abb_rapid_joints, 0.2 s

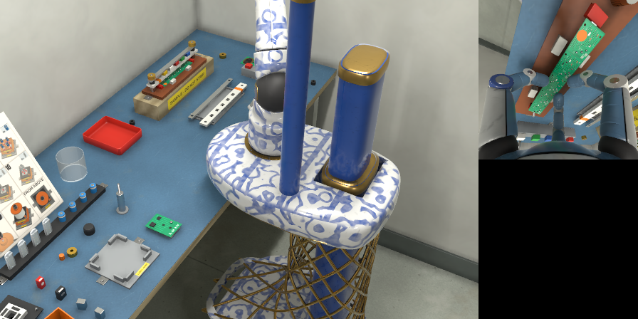R joints 53 36 -12 137 75 14 -137, 224 -280 30, 13 -2 -99, 99 1 13, 31, tips 0 -24 132, 19 12 131, -19 12 132. Torso joints 579. Base. Camera -530 1265 1275, 37 -67 -64, -87 -48 0
MoveAbsJ [53.5,35.7,-11.9,136.8,74.8,13.8,-137.2], vmax, fine, tool0;
g_MoveTo 30.5;
Set_thumb [0.0,-24.2,132.0];
Set_index [19.4,12.4,131.2];
Set_middle [-19.2,11.9,131.5];
Set_torso [578.9];
Set_base [0.0,0.0,0.0];

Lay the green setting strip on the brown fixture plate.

MoveAbsJ [53.2,36.3,-12.2,136.3,74.2,14.1,-136.4], vmax, fine, tool0;
g_MoveTo 26.9;
Set_thumb [0.0,-22.0,130.9];
Set_index [18.3,10.9,130.2];
Set_middle [-19.2,11.0,130.8];
Set_base [0.1,0.2,0.0];
